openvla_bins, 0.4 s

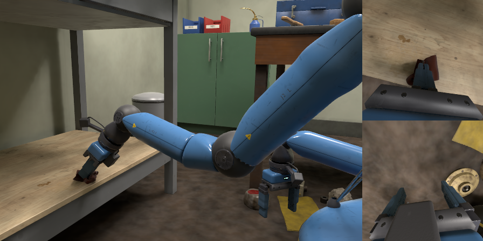R 289 265 918, -1 98 19, 93 -6 35, 94. L -279 153 898, -62 71 34, 31 -18 93, 2. Camera 590, 1 -98 -19

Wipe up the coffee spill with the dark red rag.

128 128 128 128 128 128 255 133 123 155 127 138 130 0
